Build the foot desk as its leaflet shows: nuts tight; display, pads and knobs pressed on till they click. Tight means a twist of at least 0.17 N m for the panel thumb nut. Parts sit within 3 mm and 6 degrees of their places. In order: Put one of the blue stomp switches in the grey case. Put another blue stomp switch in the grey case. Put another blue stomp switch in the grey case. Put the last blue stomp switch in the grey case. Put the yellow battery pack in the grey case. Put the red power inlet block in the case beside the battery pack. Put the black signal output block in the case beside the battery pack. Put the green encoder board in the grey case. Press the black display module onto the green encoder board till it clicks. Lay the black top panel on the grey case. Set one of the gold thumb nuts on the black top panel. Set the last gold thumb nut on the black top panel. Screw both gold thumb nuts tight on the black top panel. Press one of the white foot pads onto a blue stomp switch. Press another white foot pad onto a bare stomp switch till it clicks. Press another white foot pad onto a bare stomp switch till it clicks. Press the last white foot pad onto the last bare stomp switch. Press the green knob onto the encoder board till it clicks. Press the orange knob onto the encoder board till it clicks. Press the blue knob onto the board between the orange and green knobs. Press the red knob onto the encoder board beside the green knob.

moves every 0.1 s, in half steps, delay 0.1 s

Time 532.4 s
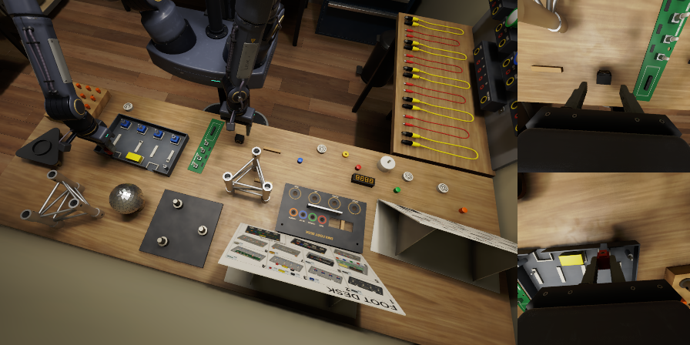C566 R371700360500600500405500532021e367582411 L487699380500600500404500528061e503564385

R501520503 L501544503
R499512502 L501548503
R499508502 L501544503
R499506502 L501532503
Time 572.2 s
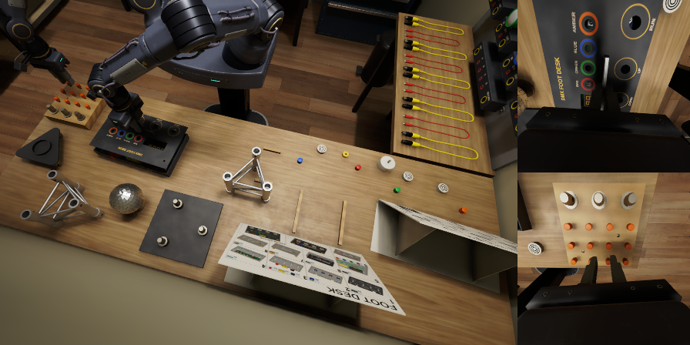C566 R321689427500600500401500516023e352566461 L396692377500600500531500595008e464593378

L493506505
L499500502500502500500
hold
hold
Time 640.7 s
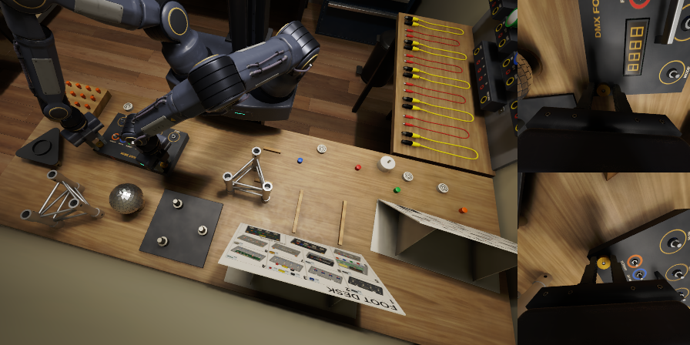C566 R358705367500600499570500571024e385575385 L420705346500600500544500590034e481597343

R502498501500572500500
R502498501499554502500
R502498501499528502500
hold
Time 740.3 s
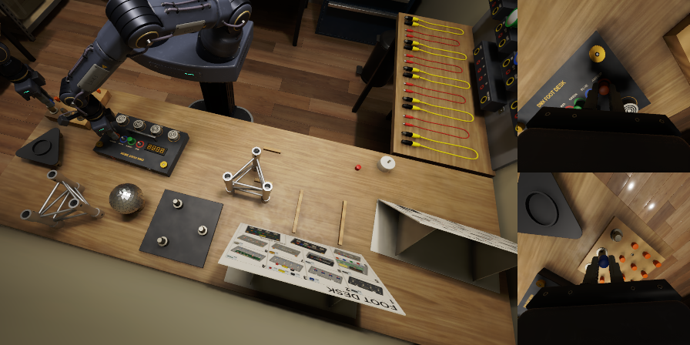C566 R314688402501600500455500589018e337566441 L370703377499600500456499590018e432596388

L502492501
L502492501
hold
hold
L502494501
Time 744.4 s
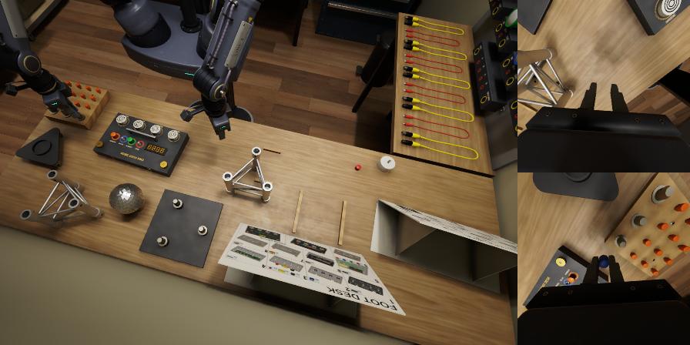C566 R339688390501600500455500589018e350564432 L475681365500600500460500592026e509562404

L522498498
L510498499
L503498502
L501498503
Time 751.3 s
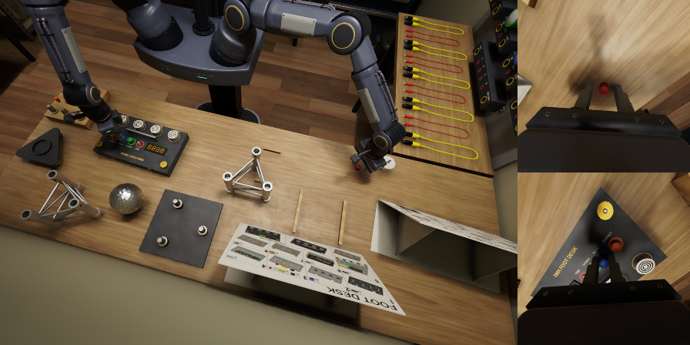C566 R377702374500600500455500589018e377573410 L602714349500600500464500593040e562610400

R499504502
hold
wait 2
R499502502 L499498502500500500460
R499508502
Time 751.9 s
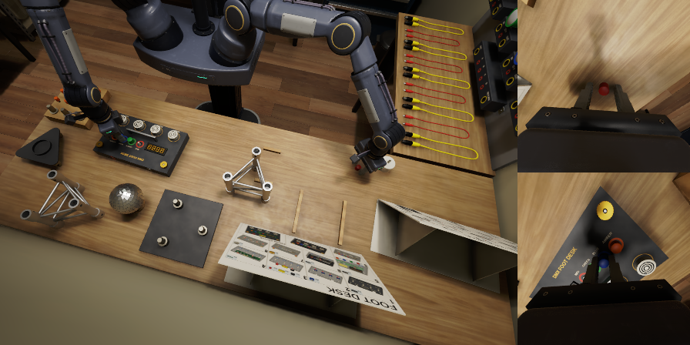C566 R377702374500600500455500589018e377574409 L602714349500600500464500593040e562610400

R499510502
R499508502
hold
hold
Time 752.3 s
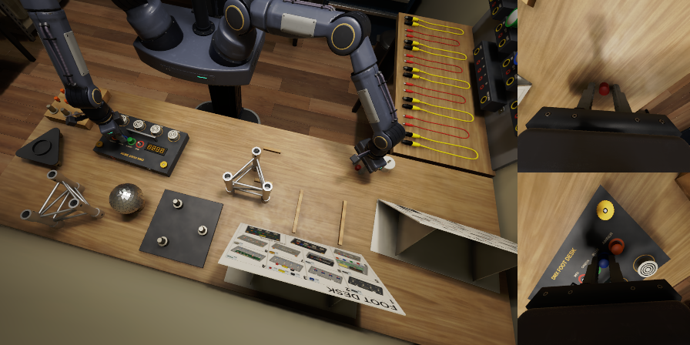C566 R377703374500600500455500589018e377575409 L602714349500600500464500593019e562610400

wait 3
R498508503
R498512503
R498514503
R498516503
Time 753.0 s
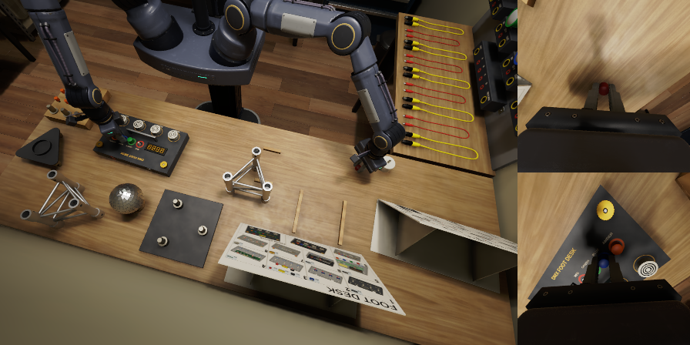C566 R377704374500600500455500589018e377575408 L602714349500600500464500593018e562610400

hold
R499514502500500500500
R499508502
R499500502
R499496502
R499492502
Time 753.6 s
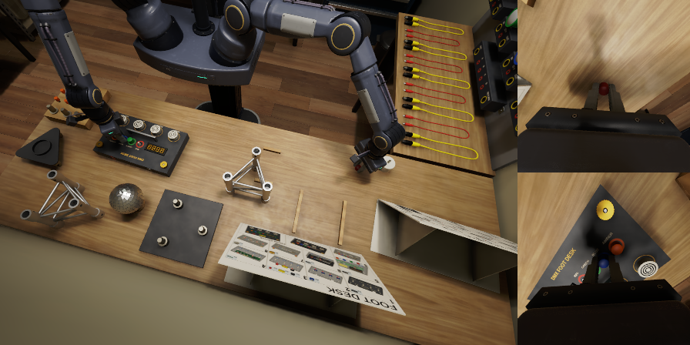C566 R377704374500600500455500589018e377575409 L602714349500600500464500593018e562610400

R499488502
R499488502
hold
R499496502
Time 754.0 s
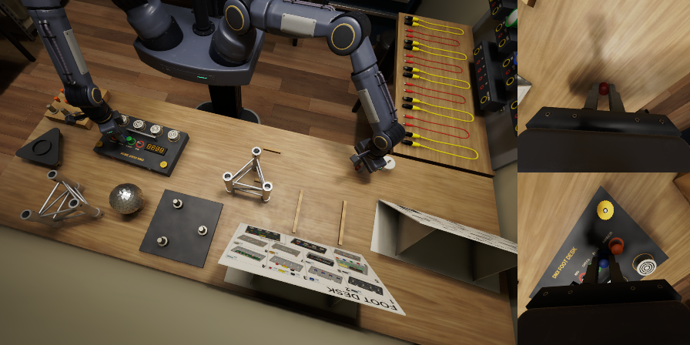C566 R378702374500600500455499589018e378574409 L602714349500600500464500593018e562610400

R499496502
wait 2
R499496502
R499500502
R499510502
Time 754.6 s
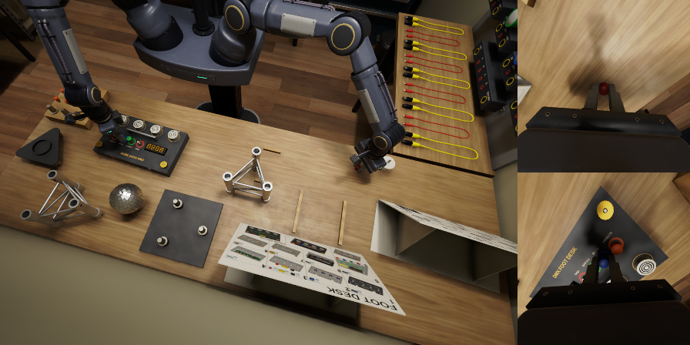C566 R378702374500600500455500589018e378574409 L602714349500600500464500593018e562610400

R498514503
hold
hold
hold
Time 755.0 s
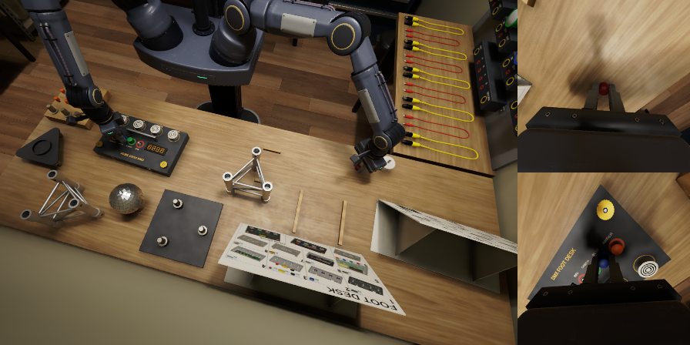C566 R378704374500600500455500589018e377575408 L602714349500600500464500593018e562610400

R499502502500500500510
R499502502500500500508
hold
hold
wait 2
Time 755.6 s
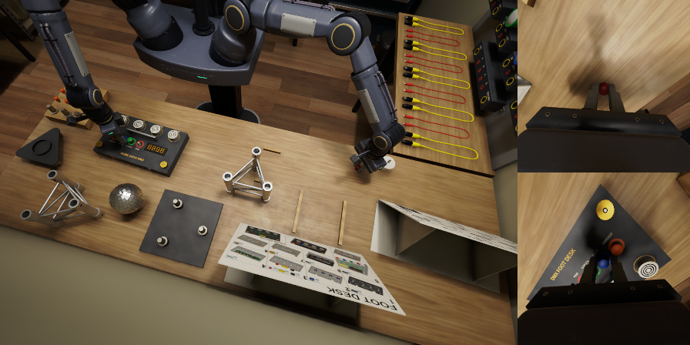C566 R377704374500600500455500589026e378575408 L602714349500600500464500593018e562610400

R499494502 L498494503e503500506
R499474502 L494472503
R495450502 L484448505
R475436500 L450438507
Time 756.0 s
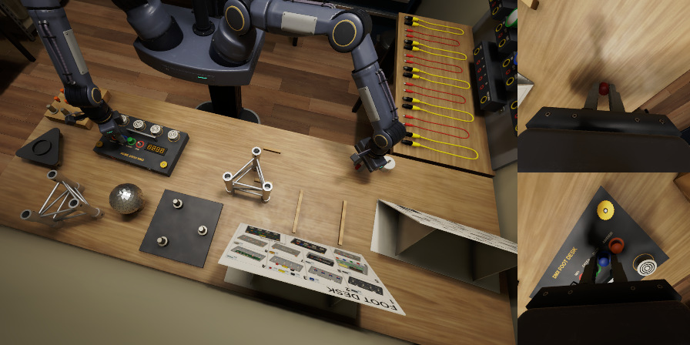C566 R377699374500600500455500589026e377572411 L600709349501600500464500593018e562606402

R449440497 L414442509
R415470491 L388448511500498500500
R392508488 L382454514
R382528486 L379458512
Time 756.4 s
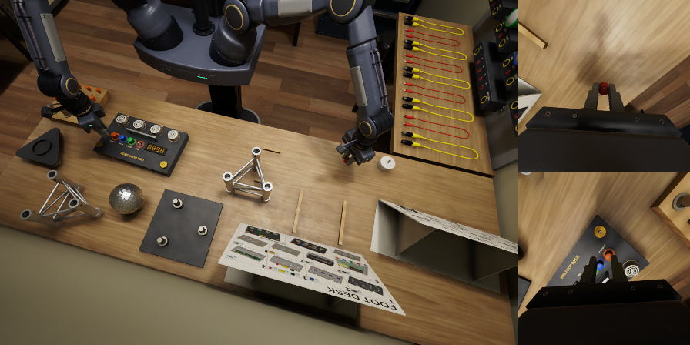C566 R362693372500600500455500589026e369570416 L580698351501600500463501593018e555587404

R382530486 L376458513502498501500
R390526488 L376458513
R402522491 L378458514499498502500
R423518494 L380458513
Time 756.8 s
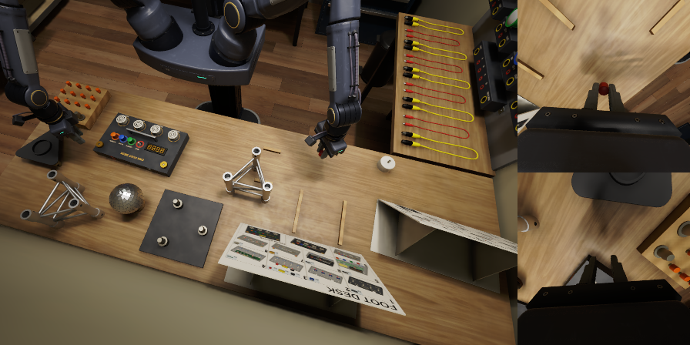C566 R339699369500600500455500589026e356579415 L555690353501600500462500593018e544573405

R438514495e463532500 L378458514
R461510496e474522501 L376458513502498501500
R478504499 L379458512
R491500500 L379458512
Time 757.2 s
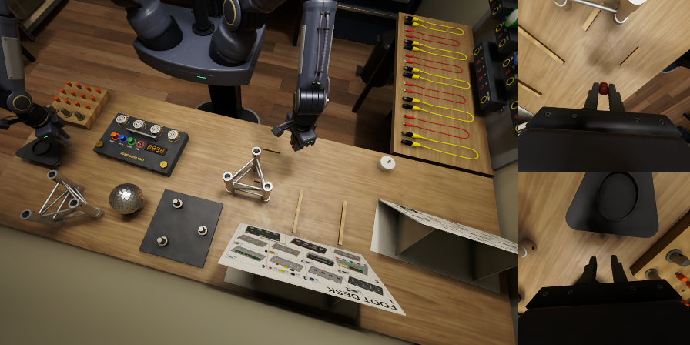C566 R330701368500600500455500589026e351584416 L530681356501600500461500592018e534564407

L378460514500498500500
L374472512
L372484511e469494482
L371498513501498503500
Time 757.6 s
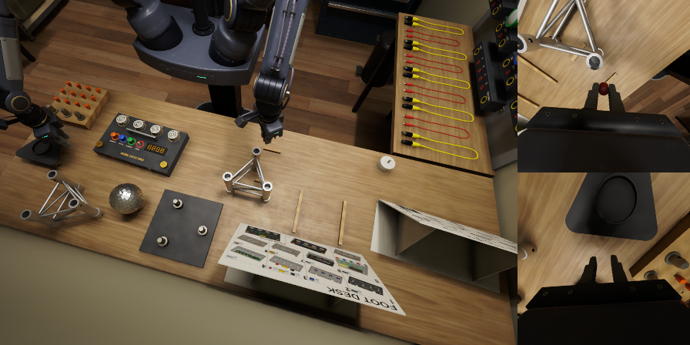C566 R329701368500600500455500589026e350584416 L504676358501600500460501592018e525559407

L375506515
L373512514
R501500503 L373514514500498500500
L374514512
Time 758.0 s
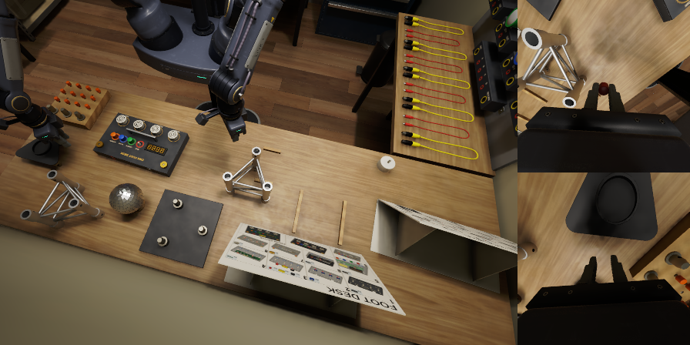C566 R330701368500600500455500589026e351584416 L477678361501600500459500591018e515561398

L371514513
L373514514499498502500
L373514514
L374514512499498502500
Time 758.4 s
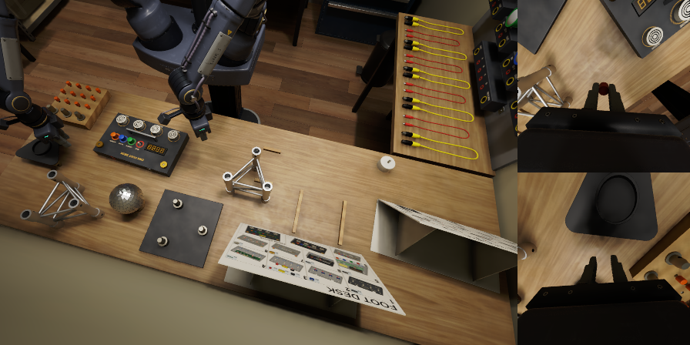C566 R330701368500600500455500589026e351584416 L454681363501600500458500591018e503564391

L374514512
L374512512500498500500
L376512513500498500500e409540479
L373514514499498502500
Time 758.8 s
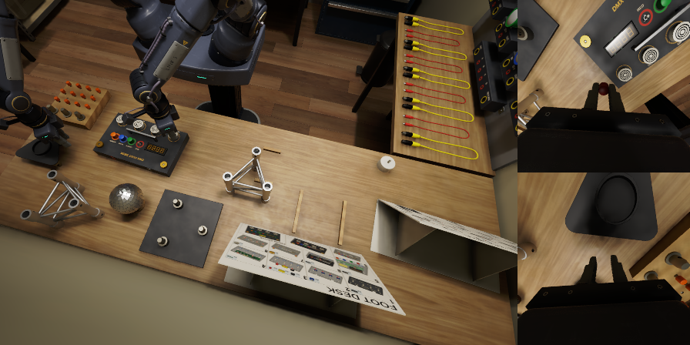C566 R329701368500600500455500589026e351584416 L424684366501600501457500590018e478572384

L378514514499498502500
L383514512499498502500
L396516510
L427524507
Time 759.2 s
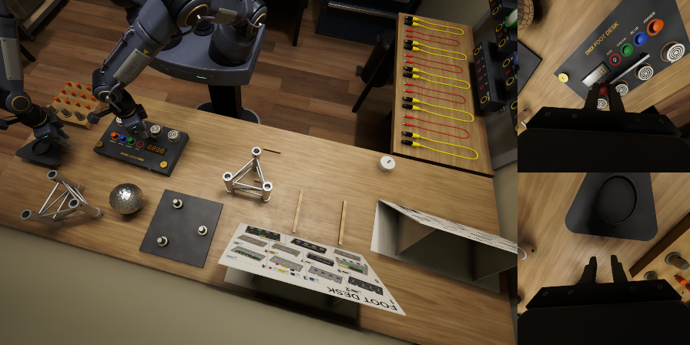C566 R329701368500600500455500589026e351584416 L403687368501600500456500590018e464579383

L453530506
L480526503
L495518502
L500508500
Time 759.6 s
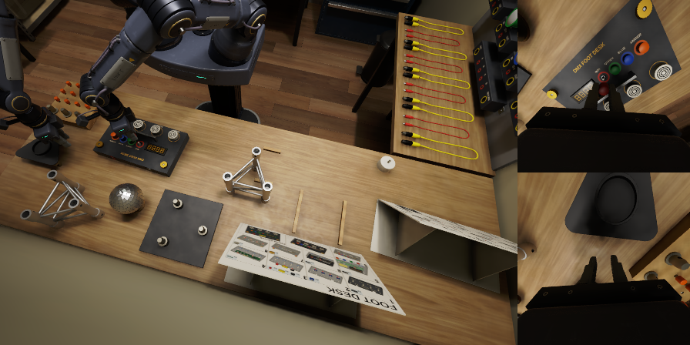C566 R329701368500600500455500589026e351584416 L393693369501600500456500590018e454586384

hold
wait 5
R504496500 L506500501
hold
hold
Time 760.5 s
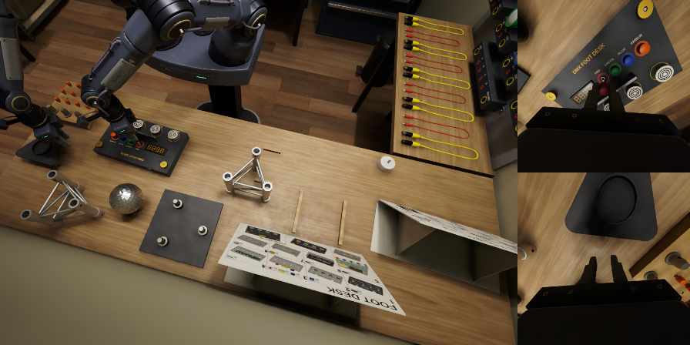C566 R330701368500600500455500589026e351584416 L393693369501600500456500590018e454586383

hold
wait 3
L502514501500498500500
L502528501
L502534501
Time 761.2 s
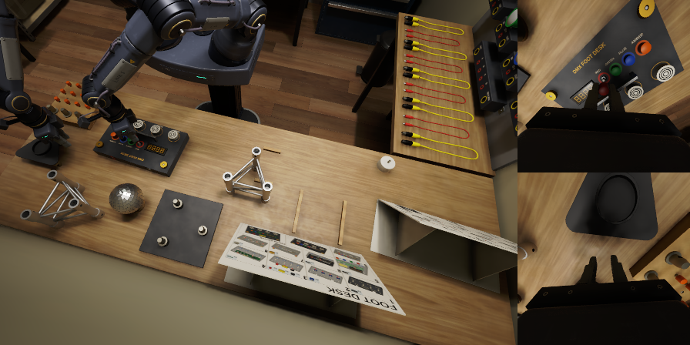C566 R330701368500600500455500589026e351583416 L394695369501600500455500589018e453588383

L503528502
L503520502
L503512502
L502506501
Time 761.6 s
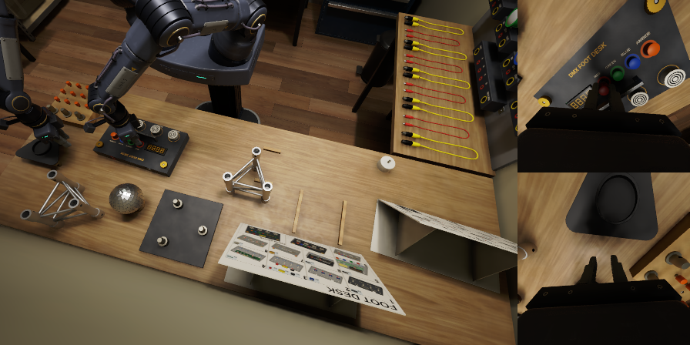C566 R330701368500600500455500589026e351583416 L394701369501600500455500589018e451591382

L502504501
hold
L502500501
hold
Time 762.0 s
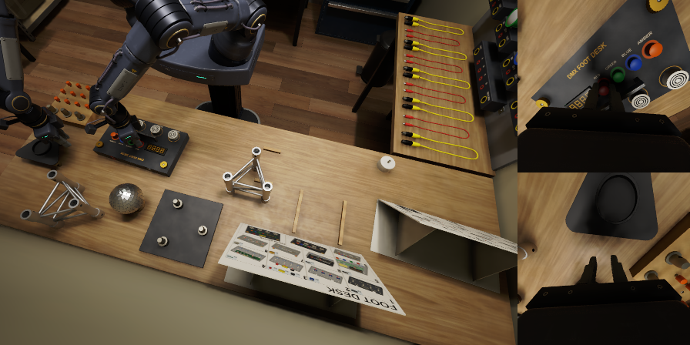C566 R330701368500600500455500589026e351583416 L394702369501600500455500589018e451591382

hold
L502502501
L502506501
L503510502
L503510502
hold
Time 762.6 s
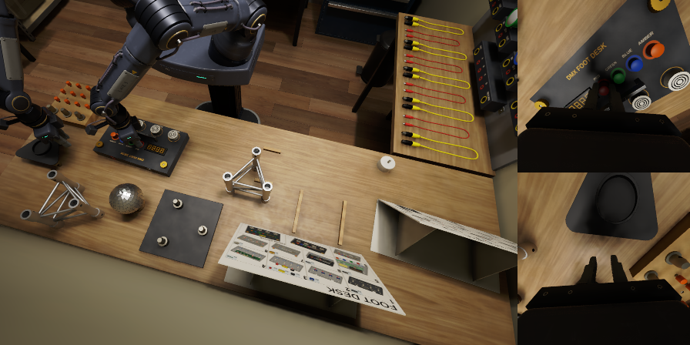C566 R330701368500600500455500589026e351583416 L394704369501600500455500589018e450592382

hold
L502506501
L502510501
L502512501
L502514501
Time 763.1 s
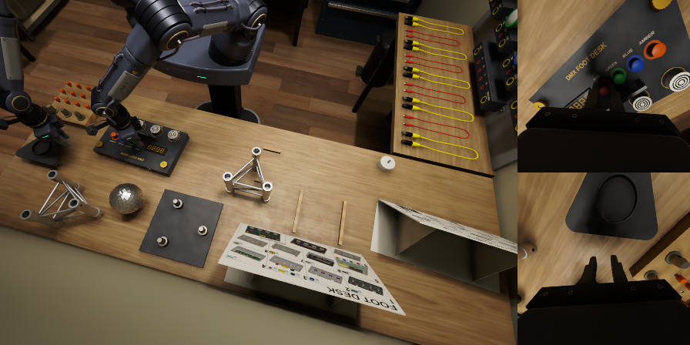C566 R330701368500600500455500589026e351584416 L394704369501600500455500589018e450593382

hold
hold
L502506501
L503498502
L502494501
